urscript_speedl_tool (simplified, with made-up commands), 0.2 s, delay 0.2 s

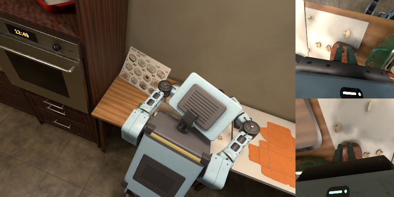R 648 1099 827, 4 100 5, 95 -3 -31, 15. L 566 1083 630, 22 95 -20, -91 28 31, 15. Base. Camera 2081, 12 77 63, 99 -15 0

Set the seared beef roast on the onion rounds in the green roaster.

right: speedl(in_tool([0.000, 0.000, 0.000, 0.00, 0.00, 0.00]), a=5)
right: rq_move(220)
left: speedl(in_tool([0.001, -0.007, 0.006, 0.01, 0.01, -0.01]), a=5)
left: rq_move(221)
set_base([0.000, 0.000, 0.00])
